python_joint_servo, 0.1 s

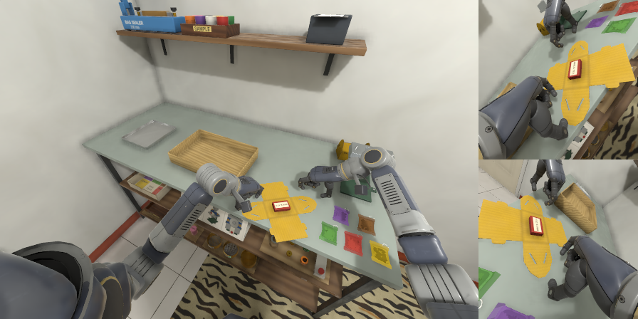R joints 27 59 -47 57 77 -85 -65, 590 -140 835, 1 7 -100, 19 98 7, 38, tips 15 10 114, 15 83 114, 6 43 74, -10 40 67, -21 39 60. L joints 35 31 -55 106 33 -81 -3, 488 80 832, 5 -4 -100, -81 59 -6, 35, tips 15 -12 114, 15 -81 116, 6 -43 74, -10 -40 66, -21 -39 59. Torso joints 498. Base. Camera 115 21 1371, 73 19 -66, 25 -97 0
right.servo_j([0.477, 1.028, -0.813, 0.999, 1.343, -1.486, -1.132])
right.gripper.move(0.038)
right.move_thumb(0.015, 0.010, 0.114)
right.move_index(0.015, 0.083, 0.114)
right.move_middle(0.006, 0.043, 0.074)
right.move_ring(-0.010, 0.040, 0.067)
right.move_little(-0.021, 0.039, 0.060)
left.servo_j([0.611, 0.547, -0.958, 1.854, 0.568, -1.415, -0.054])
left.gripper.move(0.035)
left.move_thumb(0.015, -0.012, 0.114)
left.move_index(0.015, -0.081, 0.116)
left.move_middle(0.006, -0.043, 0.074)
left.move_ring(-0.010, -0.040, 0.066)
left.move_little(-0.021, -0.039, 0.059)
torso.move(0.498)
base.move(0.000, 0.000, 0.000)

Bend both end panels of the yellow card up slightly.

right.servo_j([0.476, 1.017, -0.814, 0.993, 1.338, -1.475, -1.143])
right.move_middle(0.006, 0.043, 0.075)
left.servo_j([0.657, 0.493, -0.963, 1.895, 0.498, -1.422, -0.032])
left.gripper.move(0.037)
left.move_thumb(0.015, -0.011, 0.114)
left.move_index(0.015, -0.083, 0.114)
left.move_ring(-0.010, -0.040, 0.065)
